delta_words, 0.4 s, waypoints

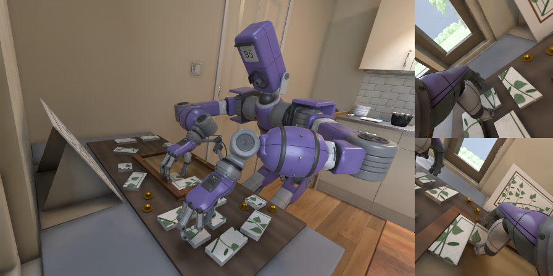R -80 344 625, -15 98 -14, -74 -21 -64, 45, tips 16 16 124, 24 76 125, 6 76 125, -10 43 55. L 16 340 382, 0 100 0, 75 0 66, 56, tips 15 -11 124, 24 -82 126, 6 -83 125, -10 -40 66. Base. Camera 383, 3 30 95, 99 -11 0

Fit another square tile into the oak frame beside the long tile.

R down 2 near 4 ccw 1 close 15t500503500i500498500m500499500r500500500 L right 0 open 1t500500500i500500500r500500500 B500500500
